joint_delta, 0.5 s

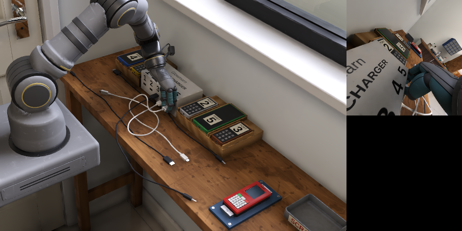R joints 12 47 37 100 117 -82 -28, 457 3 836, -1 -9 -100, -14 -99 9, 4, tips 1 34 101, 18 46 104, 2 57 107. Torso joints 530. Base. Camera -267 -941 1689, 50 63 -60, 81 -59 5

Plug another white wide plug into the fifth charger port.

R503493502511501502505508t500495500i500505500m500504500 B500500500
